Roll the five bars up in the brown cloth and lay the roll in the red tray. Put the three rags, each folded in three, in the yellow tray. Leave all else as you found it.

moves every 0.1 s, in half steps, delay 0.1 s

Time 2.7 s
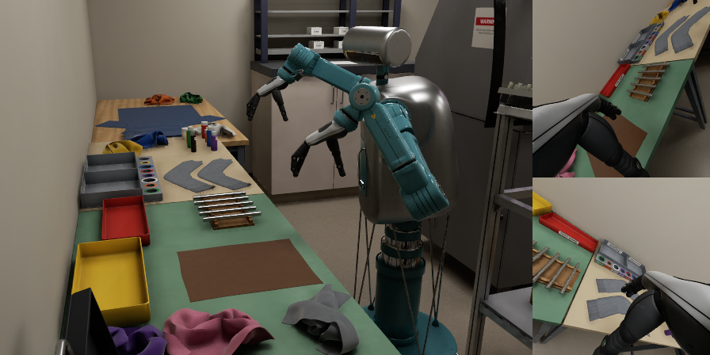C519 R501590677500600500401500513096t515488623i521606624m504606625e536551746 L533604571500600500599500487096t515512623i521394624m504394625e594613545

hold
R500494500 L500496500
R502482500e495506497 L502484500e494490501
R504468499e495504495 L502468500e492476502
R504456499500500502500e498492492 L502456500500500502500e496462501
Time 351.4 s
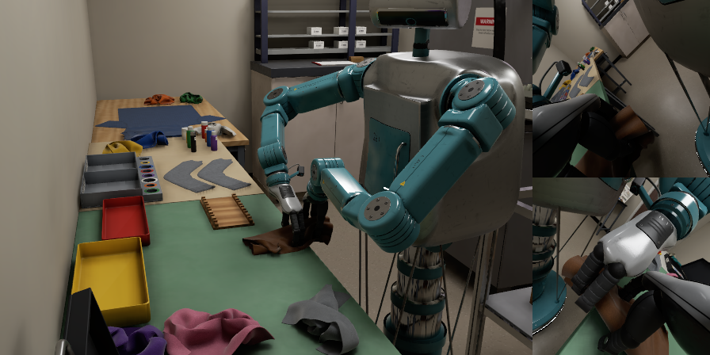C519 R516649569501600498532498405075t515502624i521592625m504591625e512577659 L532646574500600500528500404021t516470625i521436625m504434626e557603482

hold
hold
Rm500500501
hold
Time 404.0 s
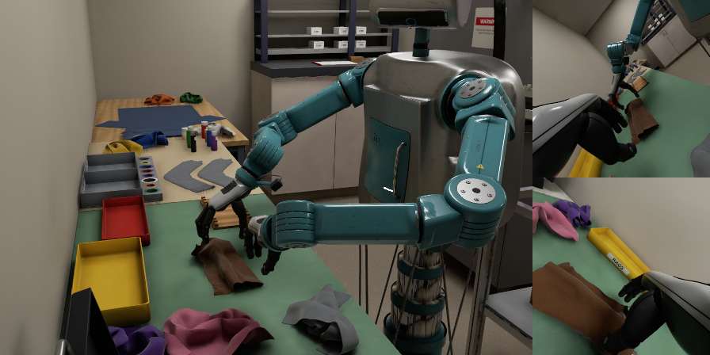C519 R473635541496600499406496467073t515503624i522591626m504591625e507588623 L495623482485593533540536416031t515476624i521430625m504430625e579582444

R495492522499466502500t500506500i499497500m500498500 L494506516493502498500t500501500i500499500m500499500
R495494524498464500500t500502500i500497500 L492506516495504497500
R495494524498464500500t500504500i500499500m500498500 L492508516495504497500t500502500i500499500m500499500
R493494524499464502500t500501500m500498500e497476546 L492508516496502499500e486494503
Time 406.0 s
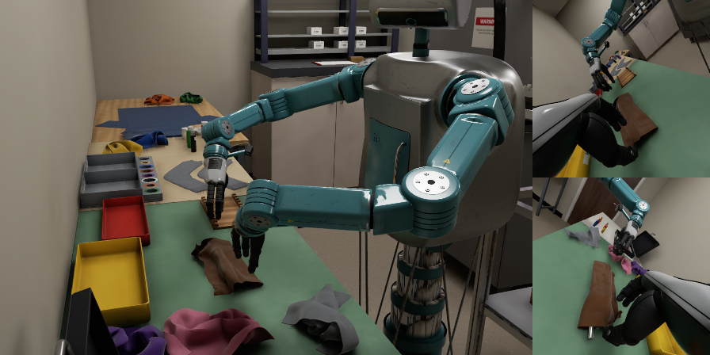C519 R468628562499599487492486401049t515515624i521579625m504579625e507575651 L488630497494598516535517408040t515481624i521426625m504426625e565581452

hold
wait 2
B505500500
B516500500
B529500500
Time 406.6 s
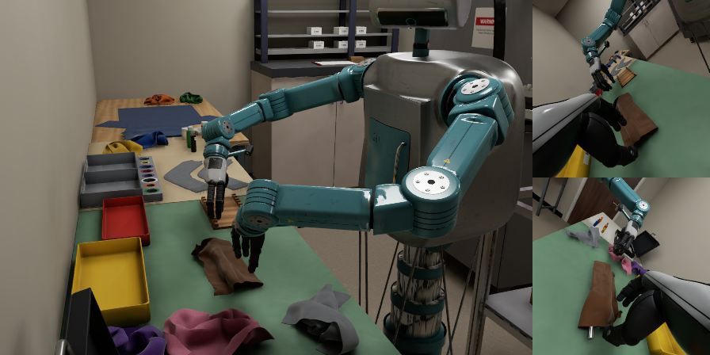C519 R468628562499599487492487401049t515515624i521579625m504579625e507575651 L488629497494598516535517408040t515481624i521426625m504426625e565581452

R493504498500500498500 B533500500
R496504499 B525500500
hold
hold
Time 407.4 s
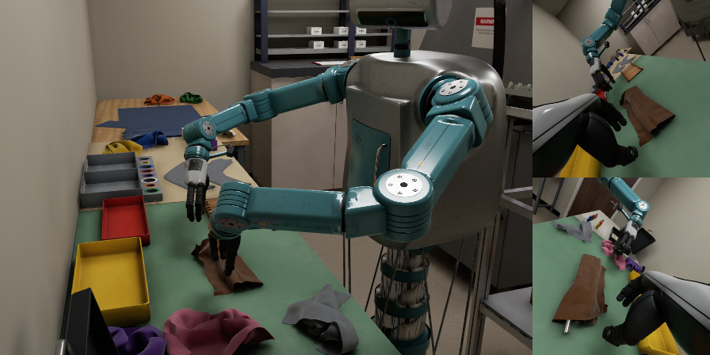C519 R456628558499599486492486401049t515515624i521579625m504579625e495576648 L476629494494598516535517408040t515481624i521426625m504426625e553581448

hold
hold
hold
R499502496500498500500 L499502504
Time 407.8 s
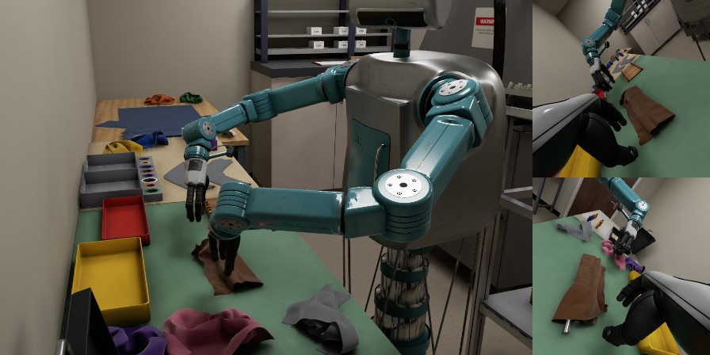C519 R456628558499599486492486401049t515515624i521579625m504579625e495576648 L476629494494598516535517408040t515481624i521426625m504426625e553581448

R500504492502492500500t500502500i500497500m500497500 L498504509498500499500
R500510482504484499500t500503500i500498500m500499500 L493512520493502498500
R499514471504478501500t500502500m500498500 L487518532491504498500t500499500i500501500
R499518463506472501500 L485522541491504498500
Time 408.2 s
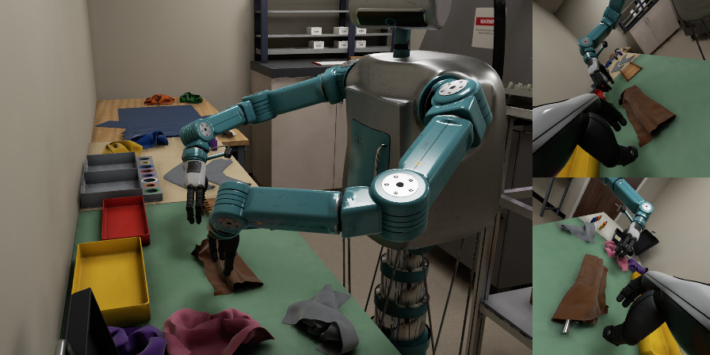C519 R456629556501599488498488401046t516516624i521577625m504577625e494576644 L476631496495599514534515407040t515481624i521426625m504426625e552581450

R499520461506468501500t500504500i500496500m500498500 L484524543489504496500
R499524461507468502500t500502500i500498500m500498500 L485526541489504496500
R500528467505472503500t500504500i500495500m500495500 L487530538491504498500
R502532475504480501500t499504500i500496500m500495500 L491534529494502499500
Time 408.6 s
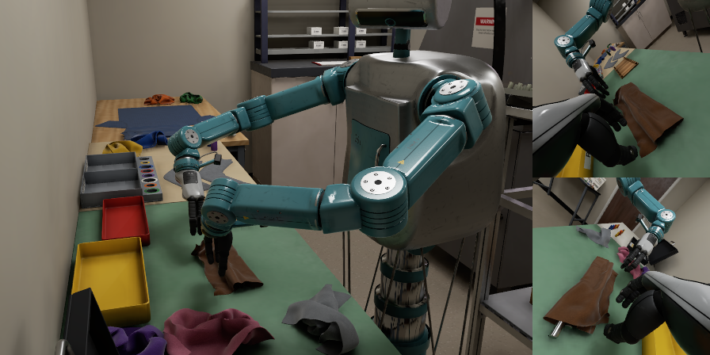C519 R456634549502600492521492402041t516519624i521575625m504576625e491578629 L472636504498600507531507405038t515480624i521427625m504426625e545582456

R501538485504488501500t500503500i500498500m500499500 L496540517496502499500
R500540492502494501500t500508498i500495499m500498499 L498542507
R499538496t500500499i500499500m500499500 L499540504
R500528498t500504500i500497500m500497500 L499530502
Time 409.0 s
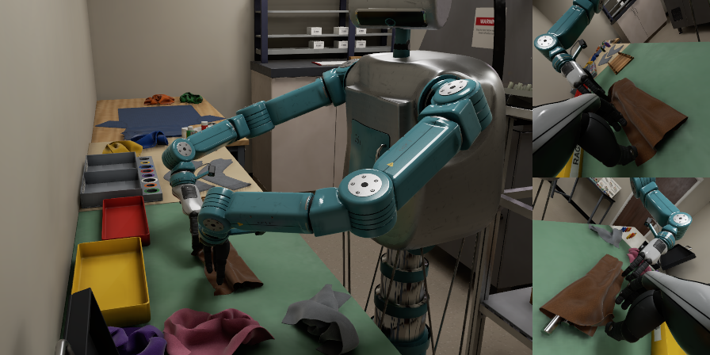C519 R456641545502600495531495405033t515523624i521571625m504572625e492581619 L471644509499600504530504405038t515480624i521427625m504426625e542586462

R500520500t500498501i500501500m500499500 L500520500
R500512500t500502500i500498500 L500512500
R500508500t500498500i500501500 L500508500
L500510500
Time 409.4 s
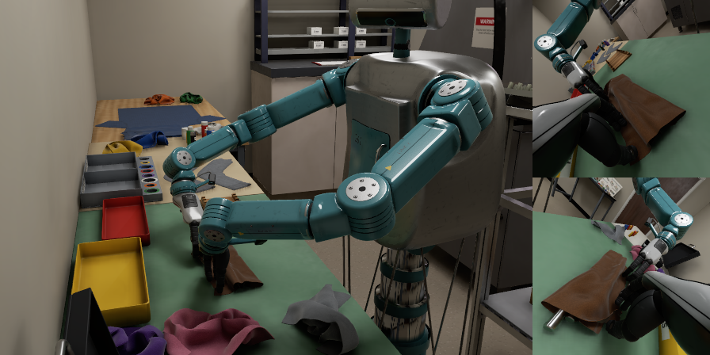C519 R456646545502600495531495405030t515525624i521569625m504570625e493583618 L471649509499600504530504405038t515480624i521427625m504426625e542587464

R498504500 Lt500500501
R498502500500498500500 L501510498
hold
R500500498500500500500
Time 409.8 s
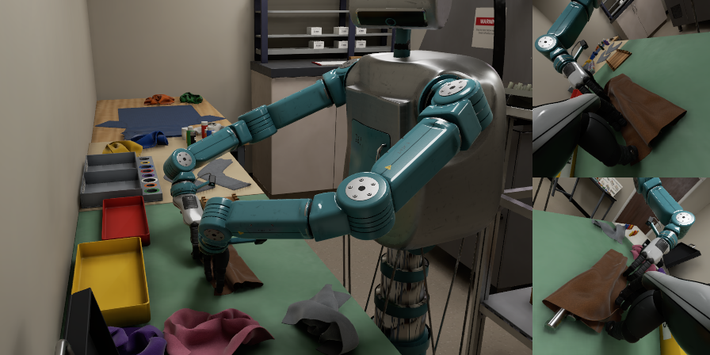C519 R456647545502600495532495405032t515524624i521570625m504570625e493584617 L471649509499600503530503405039t516480624i521427625m504426625e542587464

Lt499500500
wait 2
R498500500
hold
R496500501
Lt498500500
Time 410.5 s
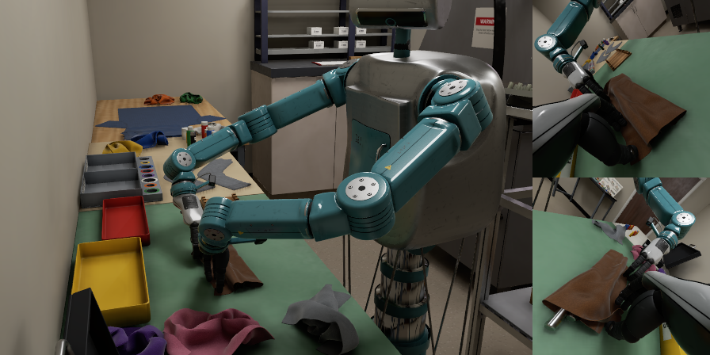C519 R456647545502600495532495405032t515523624i521570625m504570625e493584617 L471649509499600503530503405038t516480624i521427625m504426625e542587464

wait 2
Rt500501500 Lt499499500i500501500m500501500
Rt500505500i500497500m500499500 Lt500495499i500504499m500502499
Rt500501500i500500501m500501500 Lt500490498i500507499m500504499
Rt500505500i500497500m500498500 Lt500487498i499508499m500504499
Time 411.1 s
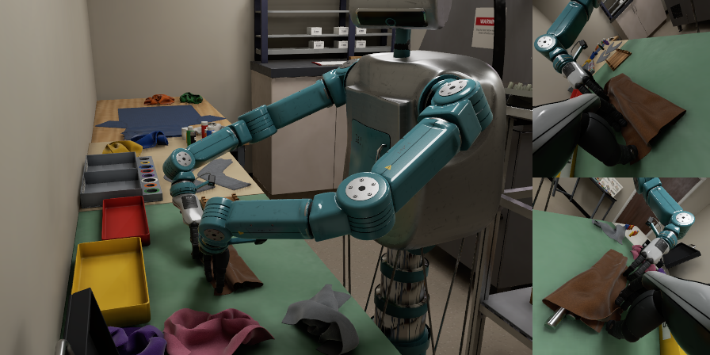C519 R456647545502600495532495405028t515526624i521569625m504570625e493584617 L471649509499600503530503405035t516478624i521429625m504427625e542587464

Rt500499500i500499500
Rt500502500i500497499m500499500 Lt501493499i500504499m500503500
Rt500498500i500501500m500499500 Lt500498500
Ri500501500 Lt500501501i501500500
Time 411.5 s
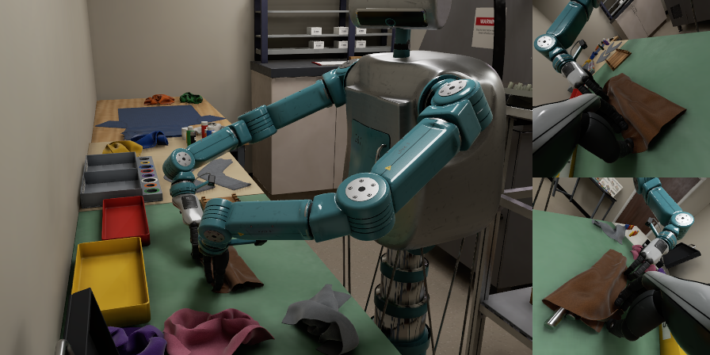C519 R456647545502600495532495405026t515527624i521567625m504569625e493584617 L471649509499600503530503405018t516467622i521437624m504431624e542588464

Lt500503501i500498501
Rm500501500 Lt500503501
Rt500504500i500497500m500499500 Lt500505502i500497501
Rt500501500i500498500 Lt500506502i500497501m500499501
Rt500502500m500499500 Lt500507502i500496501
Rt500507499i500495499m500497500 Lt500508502
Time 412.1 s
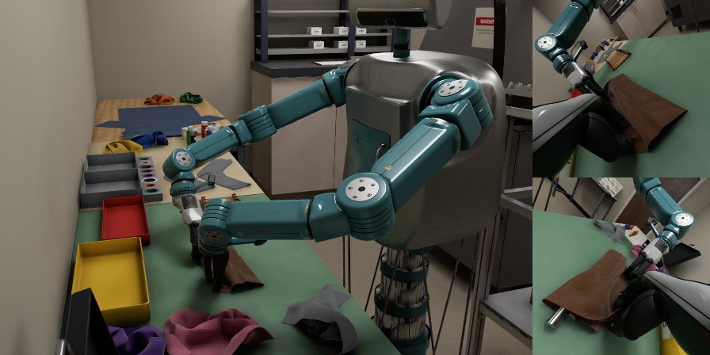C519 R456647545502600495532495405024t515528624i521566625m504567625e493583617 L471649509499600504530504405021t515469623i521433625m504432625e542588464

Rt499500500i500499500m500501500 Lt500509502
Rt500503500i500497500m500499500 Lt500503501i500502500m500501500
Rt500497500i500502500 Lt500498500i500505499m500502499
Rt500503500i500498500m500498500 Lt500493499i500507498m500503499
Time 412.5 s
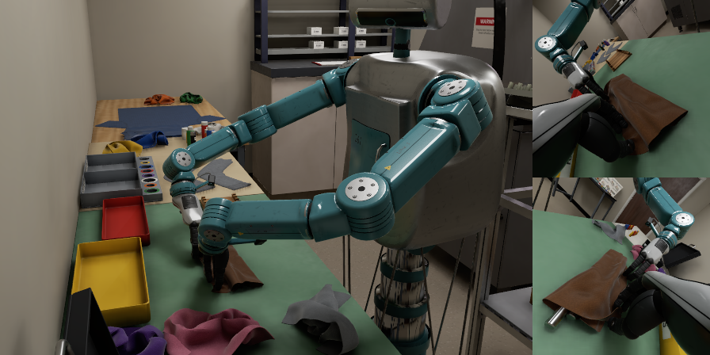C519 R456647545502600495532495405020t515530624i521564625m504567625e493583617 L471649509499600504530504405022t515470623i521432626m504432625e542588464

Rt501508498i500495498m500497499 Lt501493498i500507498m500504499
Rt501512497i500493498m500496499 Lt500495499i500503499m500502500
Lt500499500
Rt499493502i500505502m500501501 Lt500502501i500498501
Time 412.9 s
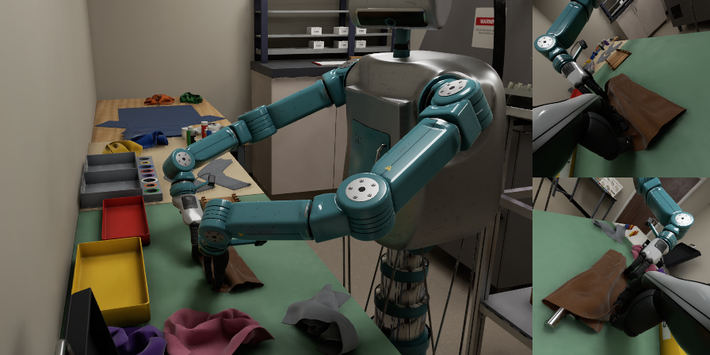C519 R456647545502600495532495405007t516539622i521558623m504563624e493584617 L471649509499600503530504405011t516463622i521439624m504436624e542588464

Rt499491503i500506502 Lt500499500i500501500m500501500
Rt500497502i500502501m500500501 Lt500495499i500504500m500502500
Rt501508498i500495498m500497499 Li500504499
Rt501510497i500493498m500496499 Lm500502500
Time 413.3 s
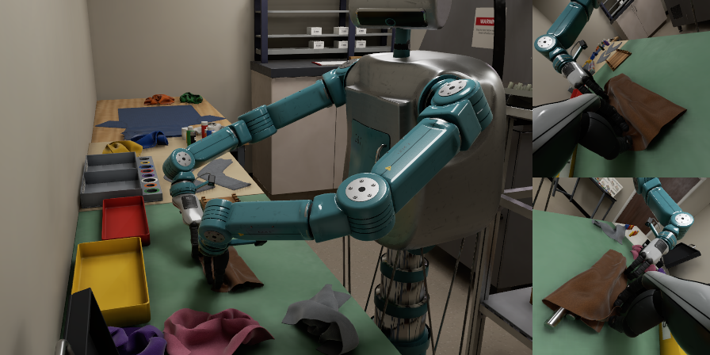C519 R456647545502600495532495405014t515534624i521562625m504564625e493583617 L471649509499600504530504405008t516462622i521441624m504437624e542588464

Rt501509497i499493499m500496499 L502506500t500496499i500503499m500502500
Lm500502500
Rt500503499 Lt500497499
Rt500504499i500497499m500498500 Li500502500m500501500
Lt501497499m500501500
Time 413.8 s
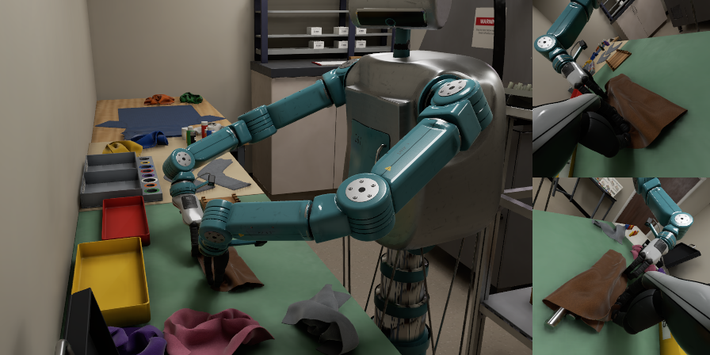C519 R456647545502600495532495405000t516543621i520555624m504558624e493583617 L471649509499600504530504405001t516458621i521444623m505440623e542588464

hold
Rt500505499i500496499m500498500 Lm500501500
Li500503499m500501500
hold
Rt500505498i500494498m500498499 Lt500497499
Lm500501500
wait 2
Rt500505498
hold
R502502500
Lt501496499
hold
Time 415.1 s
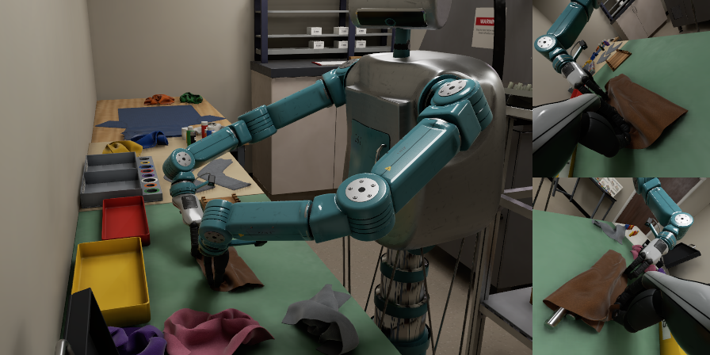C519 R456647545502600495532495405000t516544622i521555624m504555623e493584617 L471649509499600504530504405000t516458621i521445623m505442623e542588464

hold
Rt502513495i499489496m500497499 Lt501489495i499508497m500503499
Rt503522489i499483492m500494497 Lt503480490i499514494m500506497
Rt503522489 Lt503479490i499515494m500506498
Rt503521489i497483492m500495498
Lt503479490i498516494m500504499
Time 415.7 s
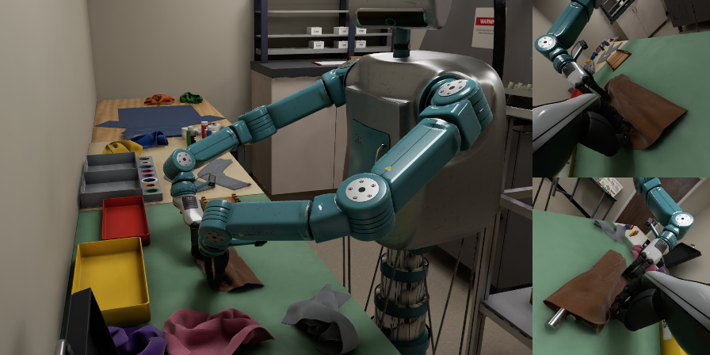C519 R456647545502600495532495405000t515550620i525551623m504552622e493584617 L471649509499600504530504405000t516456621i522445623m505446622e542588464

Li498516493m500505498
Ri502483492 Lt504479489i498516493
Rm502492497 Lt504478489i498516493m500506498
hold
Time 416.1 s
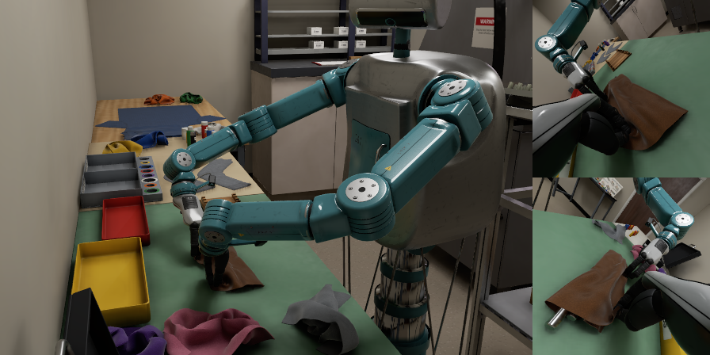C519 R456647545502600495532495405000t510550619i517554624m503555624e493584617 L471649509499600504530504405000t514454621i523447624m504446622e542588464

Rt509518491
Li499517492
Lt506478489m501506497
hold
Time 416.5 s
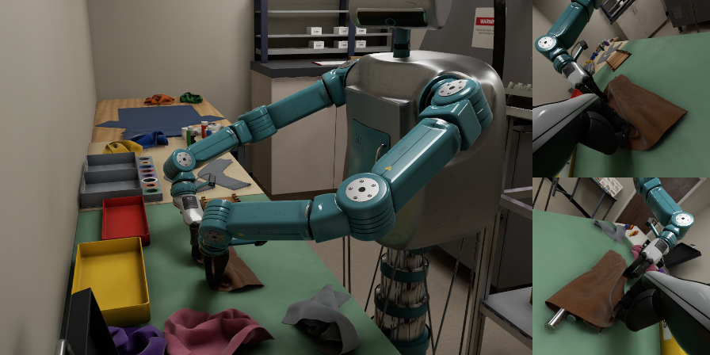C519 R456647545502600495532495405000t509550619i517553624m504556625e493584617 L471649509499600504530504405000t512454621i520447624m504447623e542588464

hold
Lt507477489
hold
Li501518492
R500498500 L501504498t507477488m500507497
R500492502 L504500499
R503480505 L506486501i501519491e501488487
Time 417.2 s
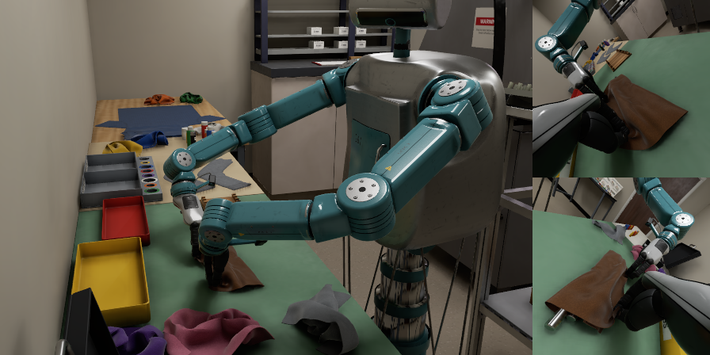C519 R456646545502600495532495405000t509550619i517553624m504556625e493584617 L471649509499600504530504405000t511454622i518446624m504447623e542588464

R510466508e493482532 L509466504
R517454512e492476543 L513450509
R523450517e493476549 L519446510i498514493m501506497
R531452519500502500500 L528446512m501507497
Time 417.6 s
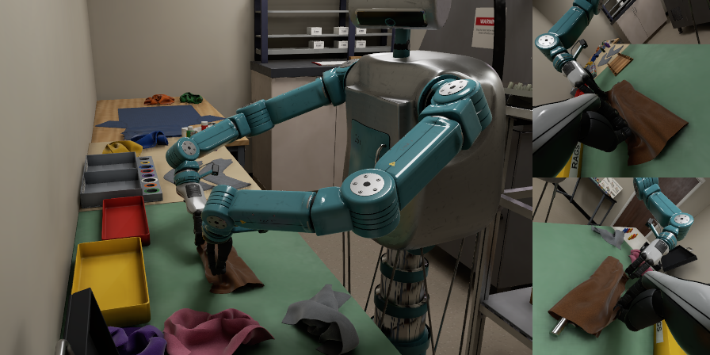C519 R459639547501600495532495405000t509550619i517553624m505556625e491580624 L473641510499600503530504405000t513450620i522452623m503448623e543584460

R540458521500504498500 L538454513
R549462523500504498500 L547462515
R555468524500504498500 L551470516
R557478525500504500500 L556480518
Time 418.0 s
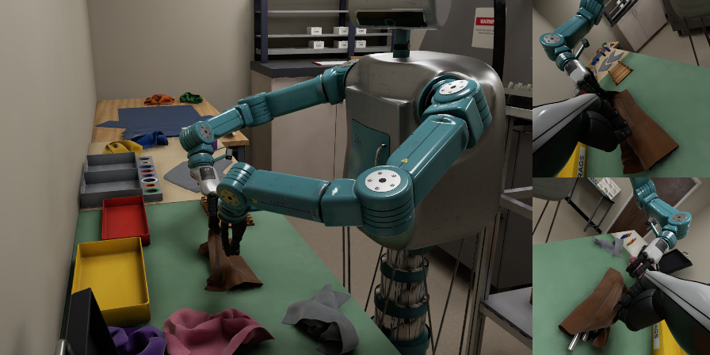C519 R468630552501600495529495404000t509550619i517553624m505556625e492577636 L482632513499600503530504405000t513449620i523452623m504447624e547581453

R559488525 L558490517t504487494i497509496m501505498
R559498523500502498500 L558500519t503494497i498504498m500502499
R559508523 L560508519t502502500i499500500m500500501
R557514521e515498536 L558514517t502508502i501497501m500498501e527500483
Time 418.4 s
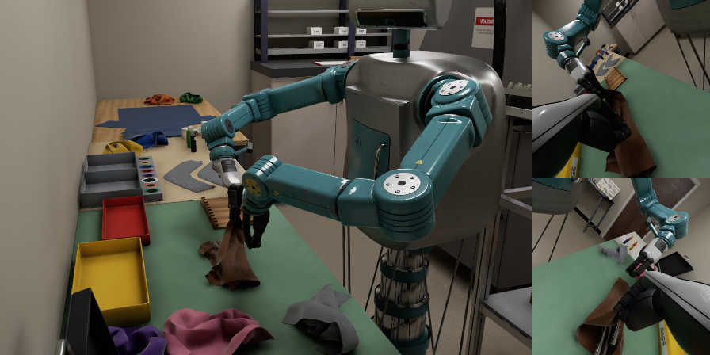C519 R481627557501600495527495404000t509550619i518553624m505556625e495575647 L494630517499600503530504405000t512450620i521450624m504447624e554581448

R552514518 L553514516t501507502i501497502m500498501
R541510515 L540512513t501506502
R525508510 L525510508
R511504504 L511504504t501506502i500502501m500501501
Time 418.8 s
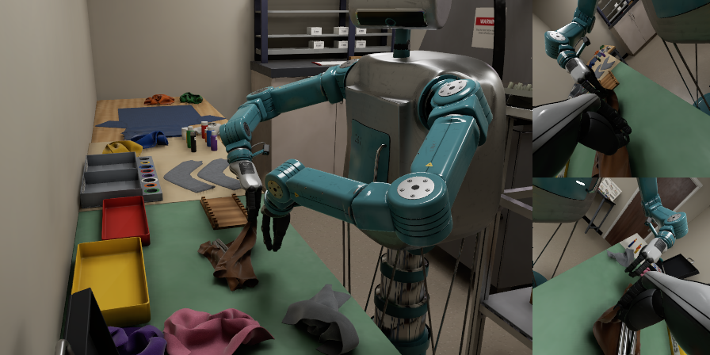C519 R491630561501600495527495404000t509550619i518553624m505556625e498575654 L504633520499600504530504405000t513457622i522446626m503445625e559581444

R504504501 Lt501503501i500502500m500504500
Lt501501501i500502500m500504500
R500500500 Li499502500
hold
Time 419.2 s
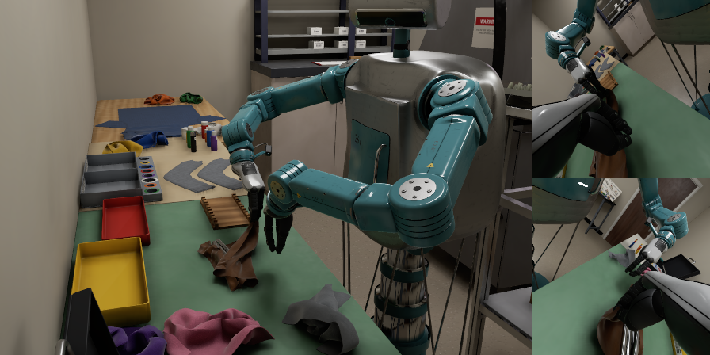C519 R492631561502600495527494404000t509550619i518553624m505556625e498576655 L505633520499600504530504405000t514460623i522448626m503448626e560582444

Lt501498501i499502499m501501500
hold
Lt501497500i500501499
Li500501499m500501499
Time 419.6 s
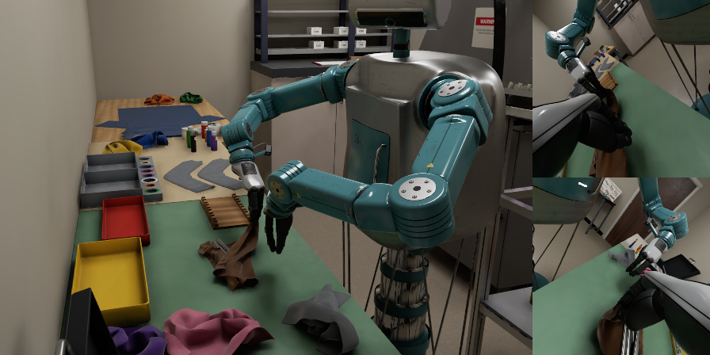C519 R492631561502600495527494404000t509550619i518553624m505556625e498576655 L505633520499600504530504405000t514460625i521451625m504449625e560582444

hold
Lt501497499
hold
hold
Li500499500
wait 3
Lt501497498
hold
Lm500501500
L498500499t501496499i501497501
L492496494t501498499m500499500
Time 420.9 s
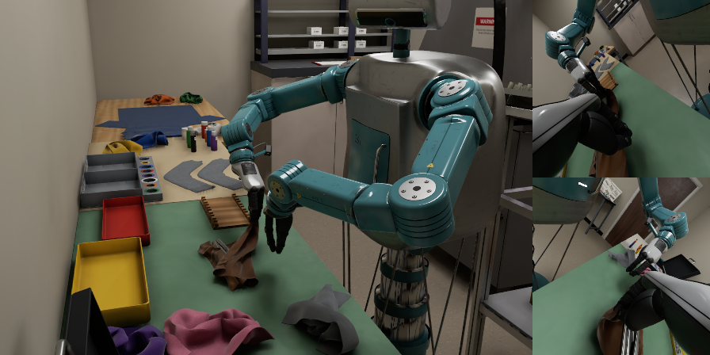C519 R492631561502600495527494404000t509550619i518553624m505556625e498576655 L505633520499600504530504405000t514461624i521452625m504450625e560582444

L480492486t500501500i501494501m500495501
L461486474500498500500t500508500i501489501m500489500
L446482466500494500500t500503500i501491501m500495500
L440484465500488500500t501507500i500490499m500492500
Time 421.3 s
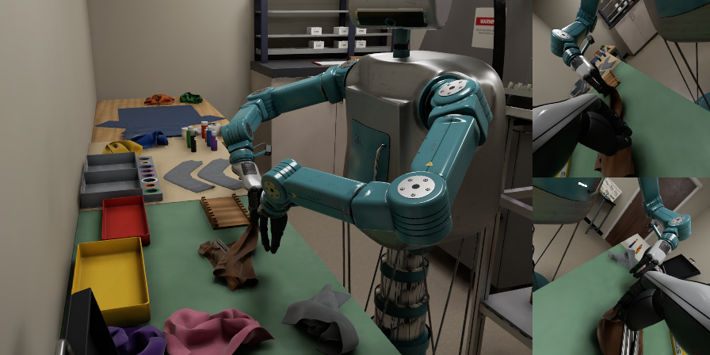C519 R492631561502600495527494404000t509550619i518553624m505556625e498576655 L501631517499600504531504405001t514463624i522448626m504446625e559581444

L439488469500482500500t501502500i499495499m500497500
L443494479500474500500t501507500i499492499m500492500
L450500487500468500500t501503501i499497500m500497500
L453506491499464502500t500508501i500493500m500492500
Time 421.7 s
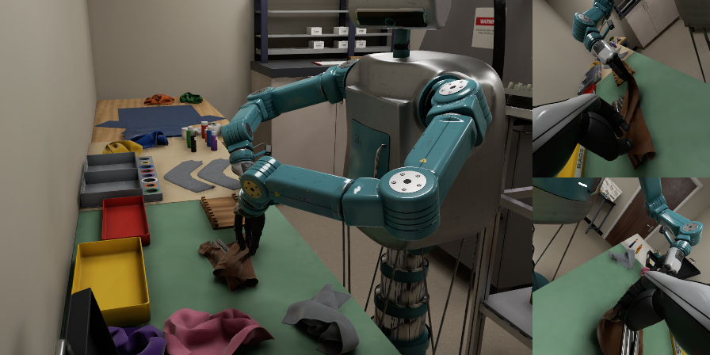C519 R492631561502600495527494404000t509550619i518553624m505556625e498576655 L488629511499600504543504410015t515468624i522438625m504438625e555579446

L455506494499464502500t500504500i500497500m500496500
L460506495500468500500t500506500i500494500m500493500
L466504496500472500500t500502500i500498500m500498500
L477504497500482502500t500504500i500496500m500497500e491496504
